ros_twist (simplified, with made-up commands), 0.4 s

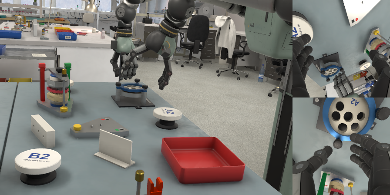R 652 -29 975, 1 0 -100, -61 79 0, 33, tips 0 -26 145, 23 24 147, 0 25 147, -23 24 146. L 598 230 1034, 36 -22 -91, 93 1 36, 109, tips 0 64 145, 23 -63 146, 0 -63 146, -23 -63 146. Base. Camera 737 1217 1241, -15 -95 -27, -99 13 8

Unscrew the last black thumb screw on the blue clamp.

right_twist: {linear: {x: 0.023, y: -0.008, z: -0.042}, angular: {x: 0.02, y: 0.00, z: -2.22}}
right_gripper: {position: 0.033}
right_thumb: {thumb_x: 0.000, thumb_y: 0.000, thumb_z: 0.000}
right_index: {index_x: 0.000, index_y: 0.000, index_z: 0.000}
right_middle: {middle_x: 0.000, middle_y: 0.000, middle_z: 0.000}
right_ring: {ring_x: 0.000, ring_y: 0.000, ring_z: 0.000}
left_twist: {linear: {x: 0.000, y: 0.000, z: 0.000}, angular: {x: 0.00, y: 0.00, z: 0.00}}
left_gripper: {position: 0.109}
left_thumb: {thumb_x: 0.000, thumb_y: 0.000, thumb_z: 0.000}
left_index: {index_x: 0.000, index_y: 0.000, index_z: 0.000}
left_middle: {middle_x: 0.000, middle_y: 0.000, middle_z: 0.000}
left_ring: {ring_x: 0.000, ring_y: 0.000, ring_z: 0.000}
cmd_vel: {linear: {x: 0.000, y: 0.000}, angular: {z: 0.000}}
